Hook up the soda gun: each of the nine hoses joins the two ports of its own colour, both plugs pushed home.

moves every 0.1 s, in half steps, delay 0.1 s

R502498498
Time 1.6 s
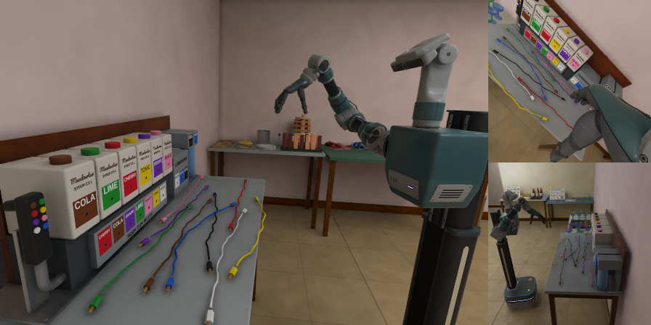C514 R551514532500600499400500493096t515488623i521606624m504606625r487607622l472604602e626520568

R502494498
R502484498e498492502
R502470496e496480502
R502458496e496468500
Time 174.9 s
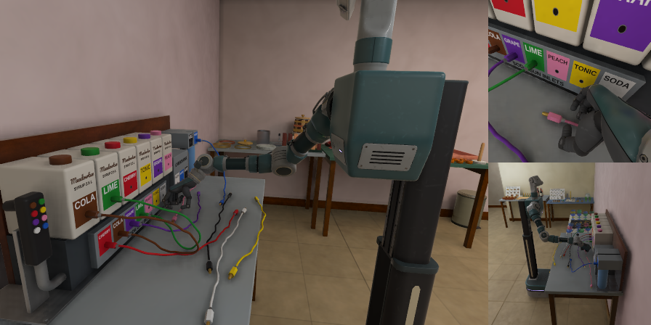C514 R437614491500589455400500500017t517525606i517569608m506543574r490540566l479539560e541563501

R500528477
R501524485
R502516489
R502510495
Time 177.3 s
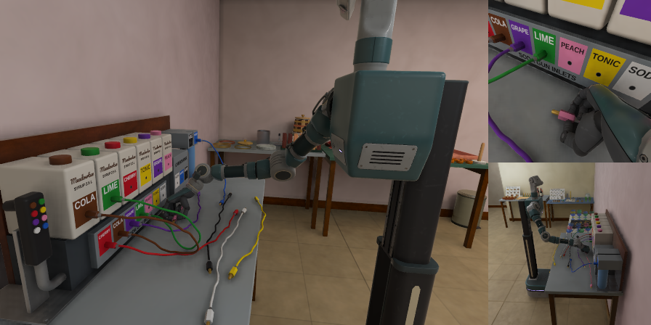C514 R436622486501589455400500498003t518532607i518558607m506543567r491540560l479539554e540565497

R501498497m500500497r500501497l500501498
R501486497
R503470497
R510452492500504500500m500501498r499501499l500501499
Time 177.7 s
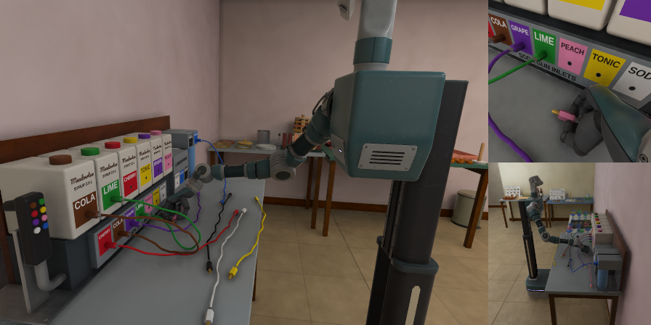C514 R436619486501589455400500498003t518532607i518558607m506543564r491541557l479540552e541564498

R520442484500512500500
R536448467499522498500
R550458453499530496500t501511494i502489494r500502499l500501499
R558466445497534497500t501513493i502487493
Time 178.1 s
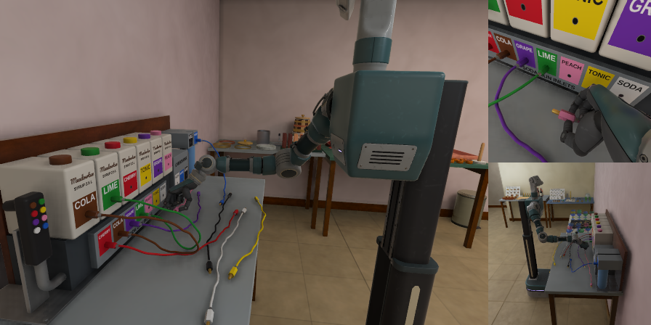C514 R443608480495589455401502513003t518533607i518558607m506544563r490542556l478541551e552564504

R556468444497536497500t501515491i503485491
R555470442497536497500t502517490i501483490
R555470442497536497500t505518489i498483489
R556470444497536497500t506519489i502481488
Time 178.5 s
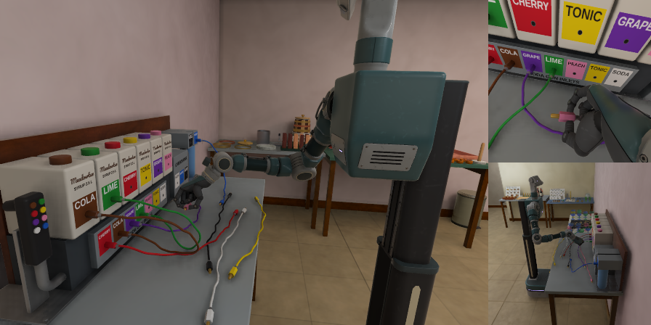C514 R455601468485588455408504539002t516534606i519558607m506544563r490543556l478542551e565569502

R554470447497536497500t505519489
R545476455497536497500
R530482467499536496500
R503492486499536496500
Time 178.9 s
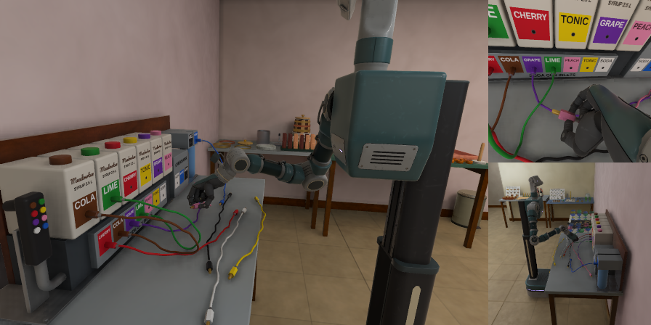C514 R464596459476588458420506560002t518534606i518558608m506544563r490543556l478542551e570577493

R480502503499536496500
R469508514499536496500t503517490i504483489m500501500
R467508515499536498500t502513493i503486492m500501499r500501499
R469508514499536498500t502508496i502490495l500500499
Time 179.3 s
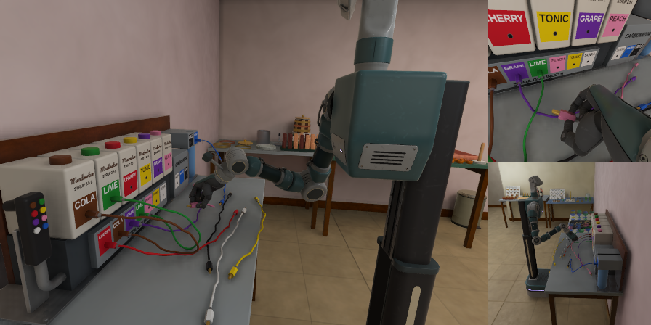C514 R459597461467588465440509579003t518534606i518558608m506545563r490543556l478542551e563582483

R467506515497536497500
R468506517497536497500
R468508517499536498500r500499500l500500501
R467508515499536498500e454498469
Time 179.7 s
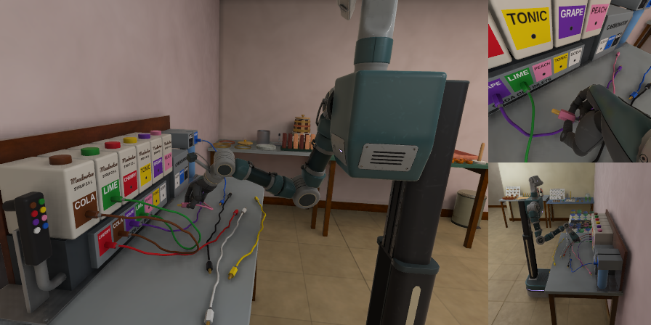C514 R451599465461588473463512592004t518533607i519558608m506545562r490544555l478542550e554584473

R467506515499536498500m500500501
R467506515499536496500l501500500
R467508515499536496500e445486480
R459510516499536498500e440476495
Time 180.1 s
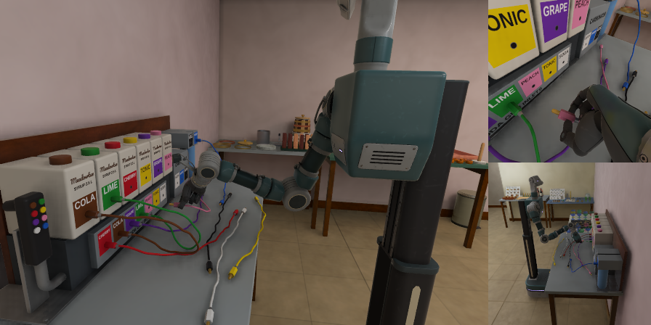C514 R443601469457589483490514599004t518533607i519558608m506545563r490543555l478542551e543582467

R451514517499534498500e434468500
R444518515499524498500t501510495i502489494e437466503
R443520513500512500500e443466507
R457518510500506500500t501512494i502488492e458468512
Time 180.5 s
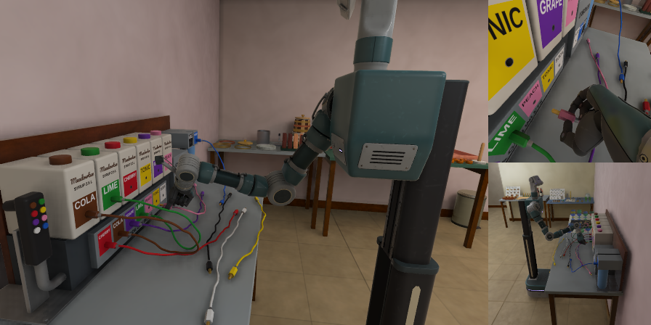C514 R430605474455589493512514598004t518533607i518558608m506545563r490543555l478542550e529575468

R472512506500504500500t502514493i503486491e471476507
R485504501t502516491i503484489
R497500497t502515492i502485490
Rt502510495i502489494m500500499r499501500
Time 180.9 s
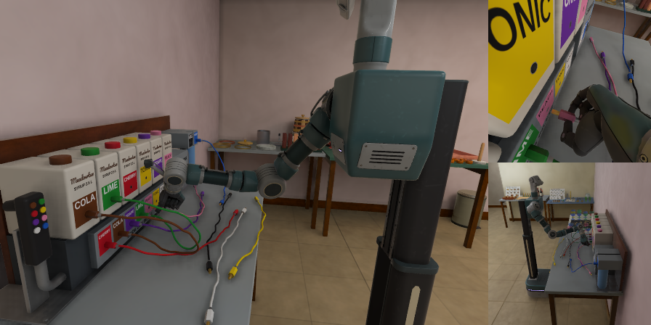C514 R426607475455589493514514598003t518533607i519557607m506545563r490543555l478542550e525572469

Rt502508496i502491495
hold
R497498499499502503500
R494496500
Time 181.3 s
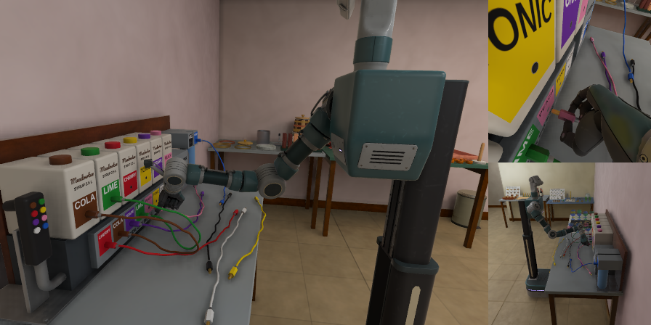C514 R426607475455589493514514598004t518533607i519558608m506545562r490544555l478542550e525572469

R491496499
R491498499
R491498499
R491496499501500504500
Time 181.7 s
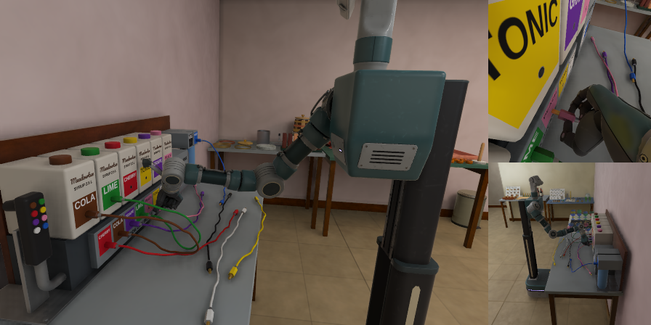C514 R423607476455589493514515598004t518533607i519558608m506545562r489544555l478542550e523570468

R493494498501502508500
R491492499502502510500t502511495i502488493m500500501
R489492498502500510500t502513493i502486491
R486494497502500510500t503517490i502483490
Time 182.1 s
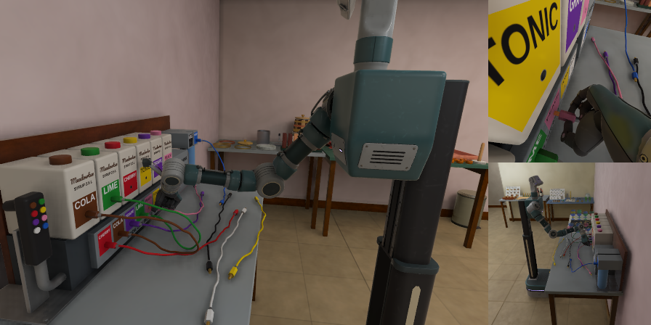C514 R422607476450586494515515598004t517533607i521558608m506545562r489544555l478542550e524571468

R492496495501500508500t503519489i501482489
R496494495t504521487i503480487
hold
hold
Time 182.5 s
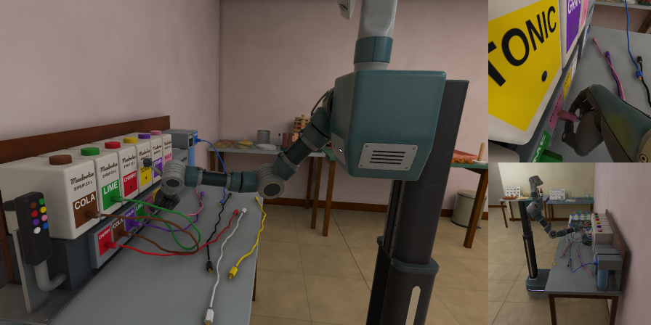C514 R421607476447584495514515598003t516534606i518558608m506545563r489544555l478542550e524571467

R492494497501500502500
R486494497
R481492496501500504500
R479492495
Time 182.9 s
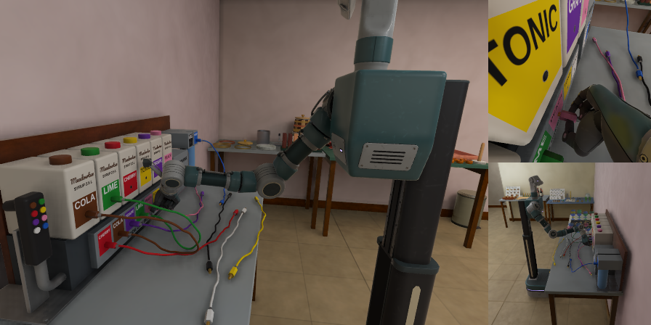C514 R420607476447584495515515598002t515534606i518558608m506545563r489544555l478542551e523571467

R476492494
R474490495
hold
hold
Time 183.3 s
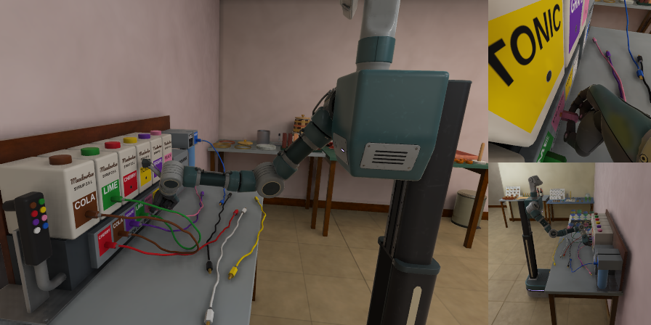C514 R419607476446584496516515598002t513535605i518559608m506545563r489544555l478542551e522570466

hold
R472490494
R468488489
R468486489t508518491
R471488492
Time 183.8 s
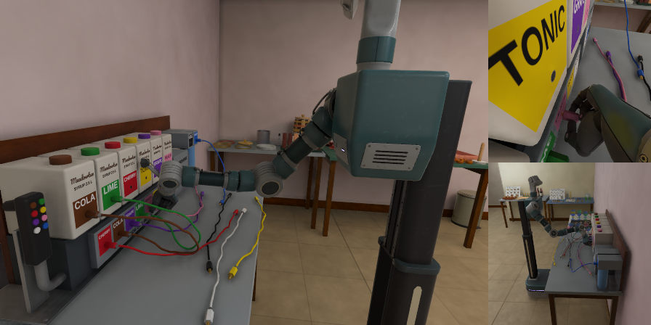C514 R418607476446584496516515598002t513536604i518560609m506545563r489544555l478542550e521569465

hold
hold
R493494498t507515492i504481487m500499501r500499501l500500501
R507496502t506506499i502491494m500499505r500498504l501499504
R507496502t504494501i500505498m500500507r500499506l501497507
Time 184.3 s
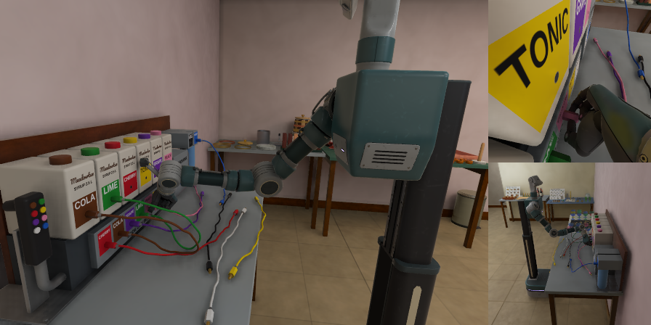C514 R418607476446584496515515598002t513535605i518559609m506545564r490543556l478542551e522570466

R506492500t503491502i499510499m500499509r500498509l501497506
R517474500t502490502i499510499m500498505r500498508l500499505
R532454500t501493501m500499504r500499506l500500502e517506523
R547432506503496497500t500497500i499501501l501500502
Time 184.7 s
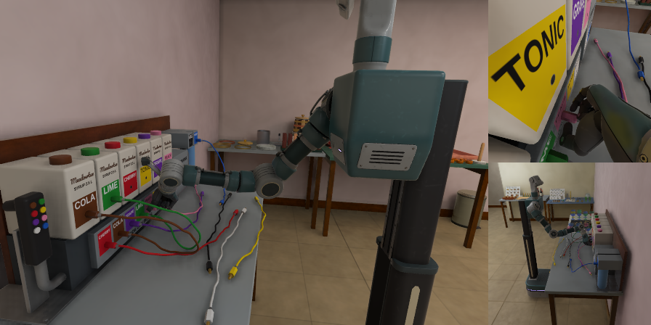C514 R420603476445584495514515598015t517526607i517569607m506543573r490540565l478539558e525572469

R557416508506490493500i500499501r500500501l501500501
R562410510509486490500r500500499
R563416512511484485500t500501500r500500499
R556444513514480482500e514486548
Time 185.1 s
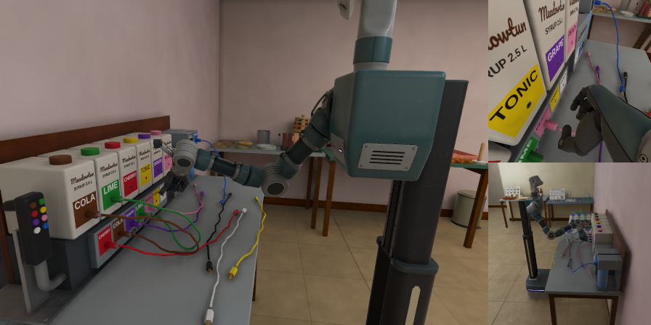C514 R433585479450587496507509599017t517524607i517569608m506543574r490540567l479539560e530572477

R547474512518476480500
R539496513519474478500
R535508512519474478500
R534512510517474478500
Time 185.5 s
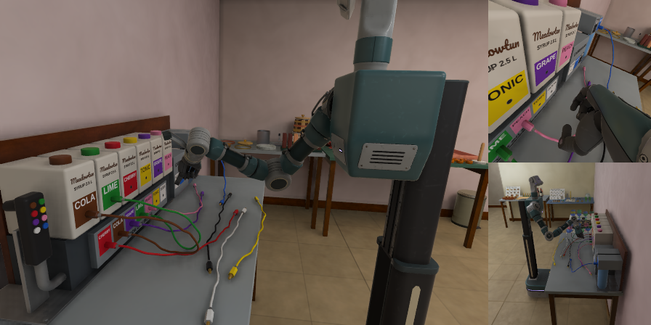C514 R443581482465594500490496599016t517525607i517569608m506543574r490540566l479539560e535569487

R534512510517474478500
R534510510518474480500
R534512510518474480500
R534512510517474478500
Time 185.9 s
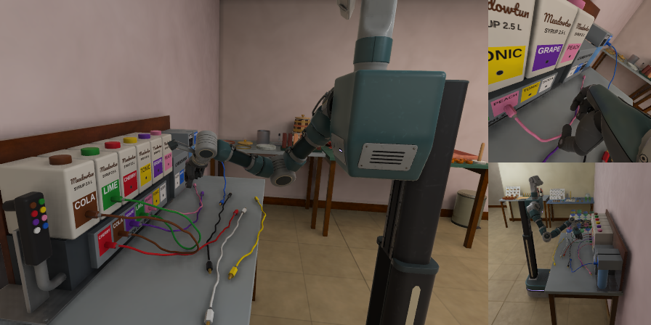C514 R451584485479597508469486594016t517525607i517569608m506543574r490540566l479539560e540567494

R534512510517474478500
R534512510520476479500
R536514510520476479500e523480536
R536512510517474478500
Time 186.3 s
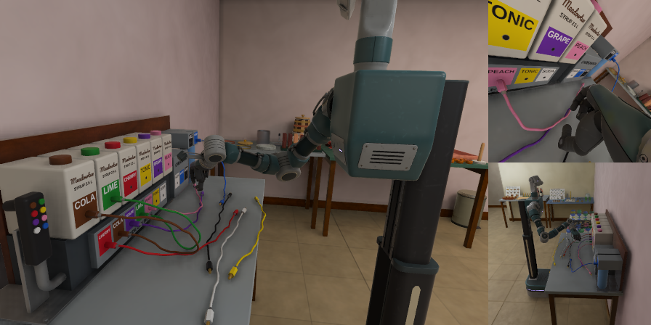C514 R459587488492598519449479583016t517525607i517569608m506543574r490540566l479539560e546564501

R535512512517474478500
R534512510518474480500
R535514508518474480500
R536514510517476478500
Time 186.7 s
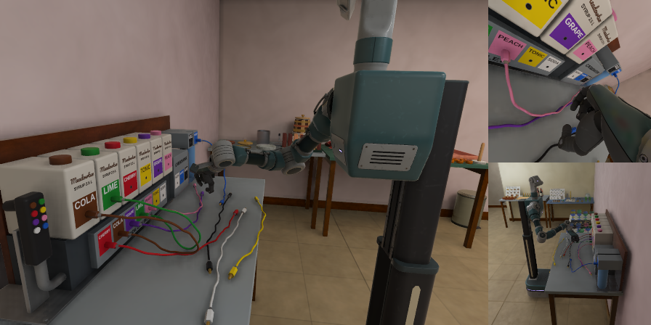C514 R467590492502595532430479568016t517525607i517569608m506543574r490540566l479539560e551560508

R536514510517476478500
R536514510517474478500
R536514510518474480500
R536514510518474480500
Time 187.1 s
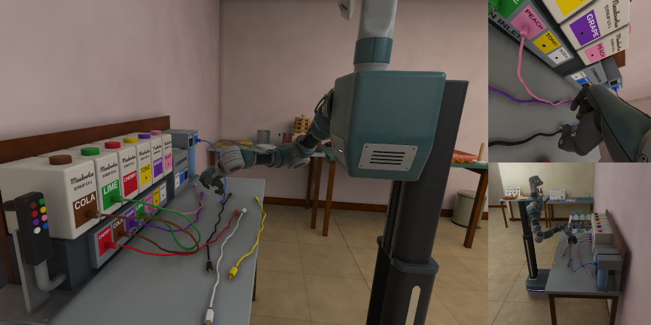C514 R475594495510588546415483551016t517525607i517569608m506543574r490540566l479539560e557555513

R538516511517476478500
R549524515517476478500
R560532517518474480500
R563534519515478483500
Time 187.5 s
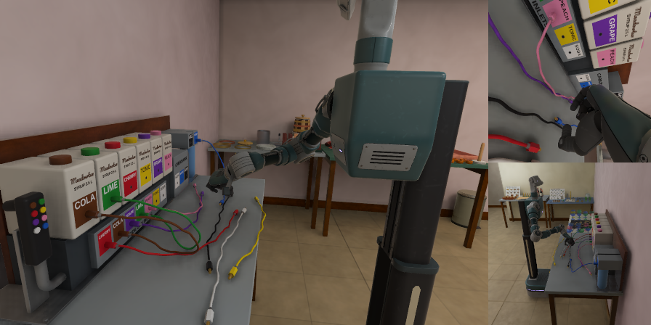C514 R484598499513579560405492531016t517525607i517569608m506543574r490540566l479539560e564549519

R558534518512484487500
R546528512509488490500
R531518509506492493500e516476513
R516508502503496497500
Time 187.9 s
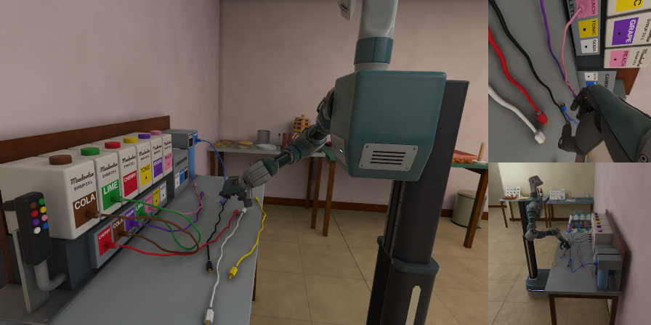C514 R496605503512573567402499519016t517525607i517569608m506543574r490540566l479539560e570544522

hold
hold
hold
R498512501497502499500
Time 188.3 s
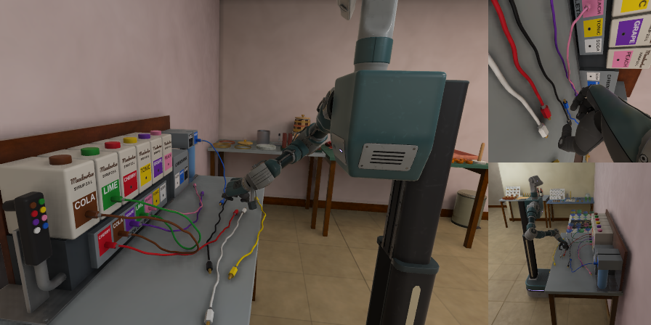C514 R497605503512572568402500518016t517525607i517569608m506543574r490540566l479539560e570544522

R496528501496504500500
R494542502494506500500
R493550503494506500500
R494546500496504501500
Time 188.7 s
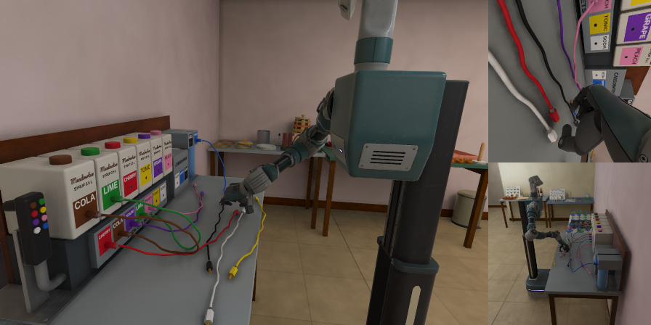C514 R495614504515575564402501522016t517525607i517569608m506543574r490540566l479539560e570548520

R497534499
R501524497498500501500
R502516499
hold
